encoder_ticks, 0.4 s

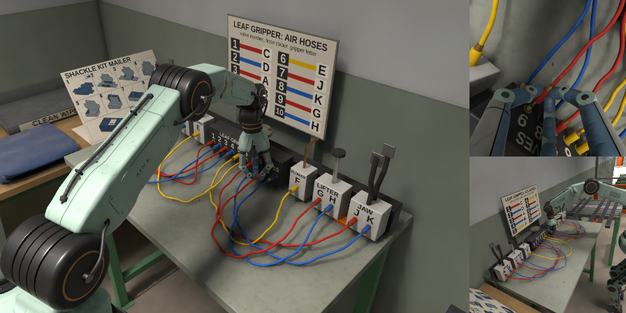R joints -17 54 59 -11 66 -80, 608 151 58, -3 -16 -99, -21 97 -15, 7, tips 0 -16 146, 7 7 143, -5 6 142. Torso joints 290. Base. Camera -113 -495 752, 59 60 -54, 72 -70 0
1856,2658,2718,1919,2795,1135,7,0,-16,146,7,7,143,-5,6,142,290,0,0,2048

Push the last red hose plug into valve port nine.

1847,2609,2822,1861,2656,1201,0,0,-2,139,-4,-3,135,3,-1,136,290,0,0,2048
